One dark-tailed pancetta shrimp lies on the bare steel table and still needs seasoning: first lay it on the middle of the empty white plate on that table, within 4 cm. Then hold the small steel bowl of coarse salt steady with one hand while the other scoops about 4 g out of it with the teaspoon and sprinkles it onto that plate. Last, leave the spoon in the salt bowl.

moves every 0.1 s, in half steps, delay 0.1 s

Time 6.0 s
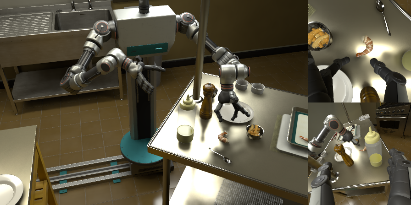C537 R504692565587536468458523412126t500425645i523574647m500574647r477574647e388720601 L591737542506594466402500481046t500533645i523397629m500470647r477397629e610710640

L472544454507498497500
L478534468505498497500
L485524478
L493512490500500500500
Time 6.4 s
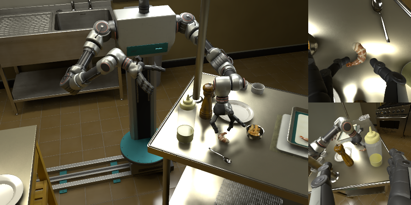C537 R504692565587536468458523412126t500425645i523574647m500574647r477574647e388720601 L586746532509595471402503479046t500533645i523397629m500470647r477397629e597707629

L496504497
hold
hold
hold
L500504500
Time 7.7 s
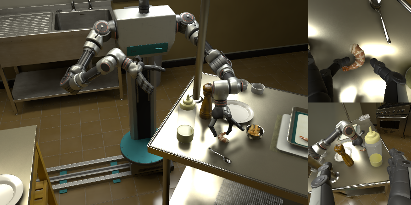C537 R504692565588536468458523412126t500425645i523574647m500574647r477574647e388720601 L585750532509594468402503481046t500533645i523397629m500470647r477397629e597710631

L500510500
L500510500
L500508500
L500508500
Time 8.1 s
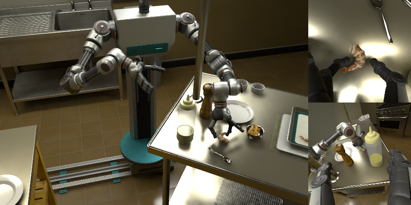C537 R504692565588536468458523412126t500425645i523574647m500574647r477574647e388720601 L585753532509594468402503480046t500533645i523397629m500470647r477397629e597711631

L500510500
L500510500
L500510500
L498510501
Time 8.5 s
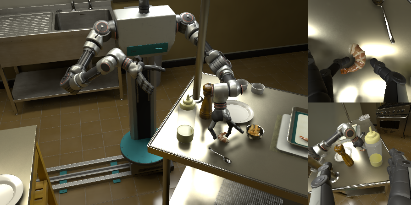C537 R504692565588536468458523412126t500425645i523574647m500574647r477574647e388720601 L585755532509594468402503481046t500533645i523397629m500470647r477397629e597712632

L500510500
L500508500
L500500500
hold
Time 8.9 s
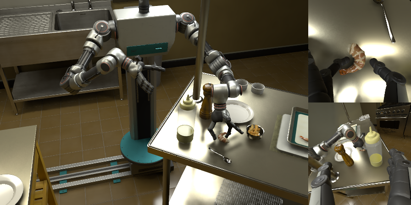C537 R504691566588536468458523412126t500425645i523574647m500574647r477574647e388720601 L585755532509594468402502480045t500533645i523397629m500470647r477397629e597713632

hold
hold
hold
hold
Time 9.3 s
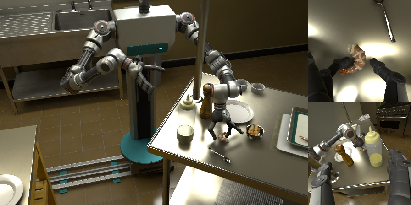C537 R504692565588536468458523412126t500425645i523574647m500574647r477574647e388720601 L585755532509594468402503481045t500533645i523397629m500470647r477397629e597713632

Lt500498500m500502500
Lt500495500m500506500
hold
Lt500495500m500506500
Lt500495500m500506500
Lt500495500m500506500
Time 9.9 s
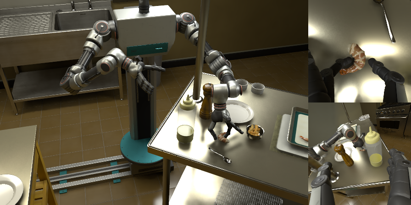C537 R504692565588536468458523412126t500425645i523574647m500574647r477574647e388720601 L585755532509594468402503481036t500529645i523397629m500475647r477397629e597712632

Lt500495500m500506500
Lt500495500m500506500
Lt500495500m500506500
Lt500495500m500506500
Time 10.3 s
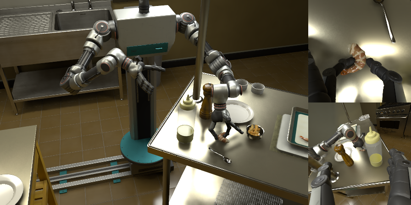C537 R504692565588536468458523412126t500425645i523574647m500574647r477574647e388720601 L585755532509594468402503481023t500523645i523397629m500482647r477397629e597712632

Lt500495500m500506500
Lt500494500m500507499
Lt500494500m500508499
Lt500493499m500508498
Lt500496499m500506498
Lt500494498i500502502m500509497r500503502
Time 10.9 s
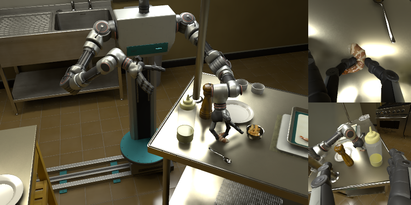C537 R504692565588536468458523412126t500425645i523574647m500574647r477574647e388720601 L585755532509594468402503480015t500519646i523397629m500486648r477398629e597712632

Li500504504r500504504
Li500505504m500509497r500504504
Li500504504r500506505
Li500503503r500504503
Li500504503r500502501
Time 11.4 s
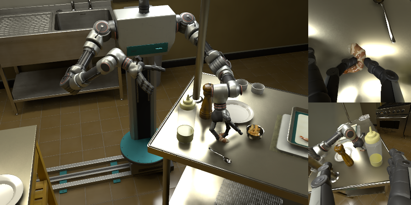C537 R504692565588536468458523412126t500425645i523574647m500574647r477574647e388720601 L585755532509594468402503480014t500518646i523402633m500486648r477405636e597712632

Li500503502
L502498499i500501500
L500492500r500496497
L501478502
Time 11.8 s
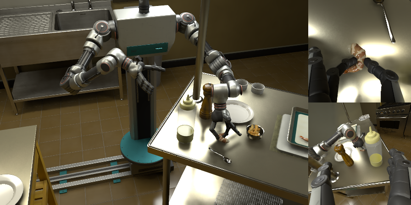C537 R504692565588536468458523412126t500425645i523574647m500574647r477574647e388720601 L585755532509594468402503480014t500518646i523409638m500487648r477408638e597712632

L499462503
L500446509500502500500
L501436517500504500500
L513438532498506496500
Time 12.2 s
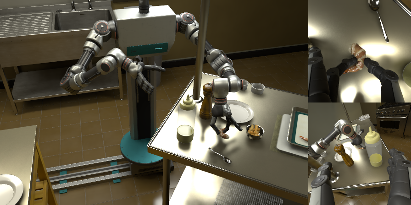C537 R504692565588536468458523412126t500425645i523574647m500574647r477574647e388720601 L585746534509594468402503482014t500518646i523409638m500487648r477406636e598710631

L526446545497510495500
L542464557497508495500
L555480565499504494500e557512555
L561496569499498494500e553520561
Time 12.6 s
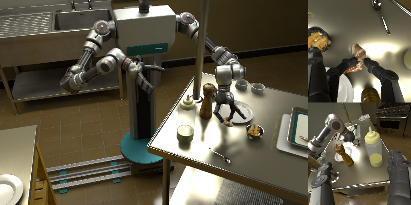C537 R504692565588536468458523412126t500425645i523574647m500574647r477574647e388720601 L593735546511593465401507487014t500518646i523409638m500487648r477405636e611709641

L560506571499492494500
L554514574499486494500
L547518577499482494500
L540518581499478494500
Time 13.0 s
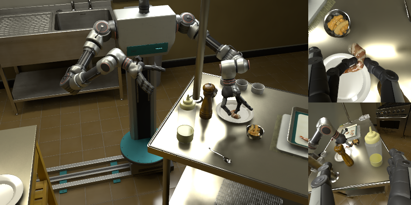C537 R504692565588536468458523412126t500425645i523574647m500574647r477574647e388720601 L605738562519592465403512478014t500518646i523409638m500487648r477405636e622713656

L530518583498476496500
L520516581498476496500e535498561
L511516575500478496500e531490552
L502522556501482497500e520494537
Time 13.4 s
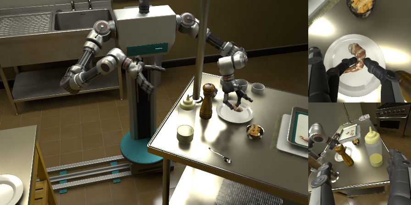C537 R504692565588536468458523412126t500425645i523574647m500574647r477574647e388720601 L610741580528590467409515461014t500518646i523409638m500487648r477405636e630713670

L498530538502488499500
L499538521502492499500
L501542506
L500536500
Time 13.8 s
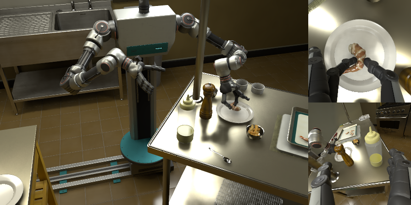C537 R504692565588536468458523412126t500425645i523574647m500574647r477574647e388720601 L610749585531590470412515455014t500518646i523409638m500487648r477405636e631714674

L500526500
L500516500
L500510500
hold
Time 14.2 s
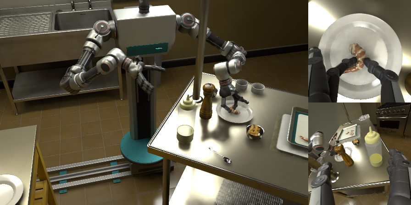C537 R504692565588536468458523412126t500425645i523574647m500574647r477574647e388720601 L610753585531590470412516455014t500518646i523409638m500487648r477405636e631716675

L500502500
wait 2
Li500496497m500508497r500498498
Lt500498499m500504498r500497497
Lt500505499i500490492m500495498r500496497
Lt500510500m500487499r500495496
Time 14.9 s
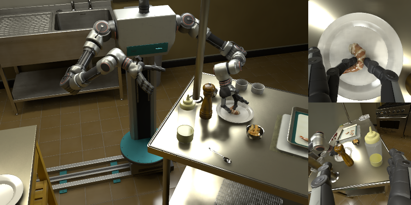C537 R504692565588536468458523412126t500425645i523574647m500574647r477574647e388720601 L610753585531590470412516455016t500519645i523407637m500485648r477406637e631716675

Lt500511499i500493495m500486499r500496497
Lt500510500i500496497m500488500r500496497
Lt500508500i500496497m500494500r500496497
Lt500506500m500498500r500496496
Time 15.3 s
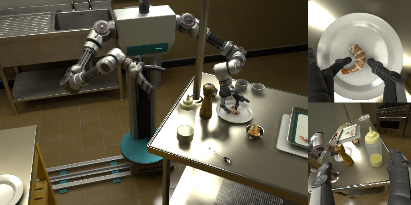C537 R504692565588536468458523412126t500425645i523574647m500574647r477574647e388720601 L610753585531590470412515455039t500529645i523399631m500472647r477402633e631716675

Lr500496496
Lr500496497
hold
hold
